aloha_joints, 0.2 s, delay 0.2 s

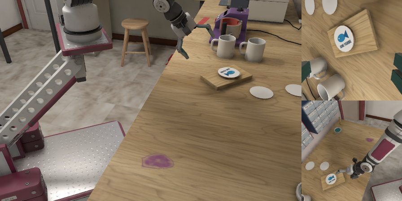R joints 72 38 35 131 1 -16 -125, 659 -285 161, 60 -14 -79, -77 18 -62, 120. Torso joints 467. Camera 117 -1203 630, 27 77 -58, 94 -34 -2
[1.248, 0.657, 0.619, 2.294, 0.009, -0.287, -2.187, 1.00, 0.467]

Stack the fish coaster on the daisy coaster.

done
